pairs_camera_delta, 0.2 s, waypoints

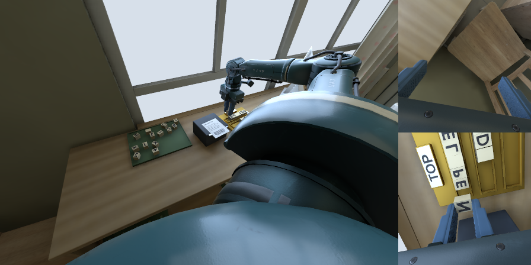R 142 -105 720, 0 71 70, 51 61 -61, 23. L -507 83 259, 0 71 71, -65 54 -54, 110. Base. Head -50 45. Camera 1291, 0 -71 -71

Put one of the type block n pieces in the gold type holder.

R: position x=+1 y=+10 z=+9 rotation rx=+0.1 ry=+0.0 rz=+0.0 grip=-23 | L: position x=+0 y=+0 z=+0 | base forward=+0 left=+0 turn_left=+0.0
